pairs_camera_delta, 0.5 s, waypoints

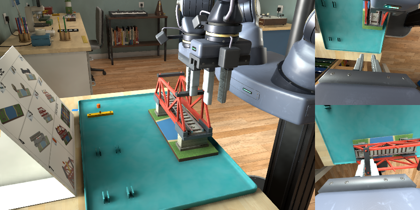R 94 -42 720, -1 91 42, -28 -41 87, 15. L 122 -16 559, -1 91 42, 96 -11 27, 22. Base. Camera 444, 1 -91 -42

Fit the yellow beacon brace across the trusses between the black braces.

R: position x=+0 y=+1 z=+0 rotation rx=+0.1 ry=+0.1 rz=+0.3 grip=+17 | L: position x=-1 y=-1 z=+0 rotation rx=+0.2 ry=+0.4 rz=+0.2 | base forward=+0 left=+0 turn_left=+0.0
